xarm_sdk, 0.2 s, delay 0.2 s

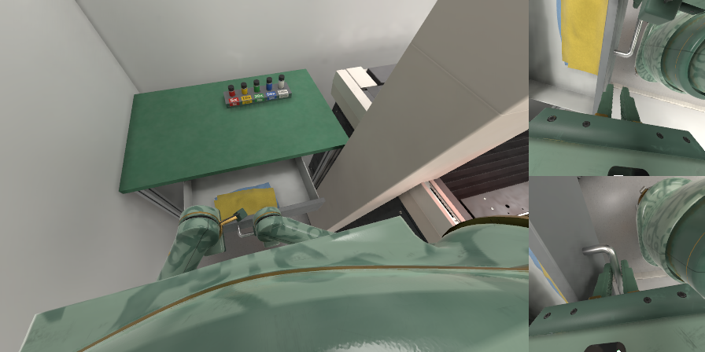R 261 -56 683, 14 -1 -99, -99 0 -14, 17. L 266 93 784, 14 0 -99, -99 0 -14, 14. Base. Camera 130 -16 1352, 46 -12 -88, -24 -97 0
right.set_servo_cartesian([260.9, -55.9, 682.8, -172.0, -0.3, -90.3])
right.set_gripper_position(128)
left.set_servo_cartesian([265.5, 93.4, 784.3, -172.1, 0.1, -89.9])
left.set_gripper_position(109)
base.move(0.0, 0.0, 0.0)

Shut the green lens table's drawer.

right.set_servo_cartesian([260.9, -56.0, 682.4, -172.0, -0.4, -90.1])
right.set_gripper_position(68)
left.set_servo_cartesian([265.7, 93.4, 784.2, -172.1, 0.1, -89.9])
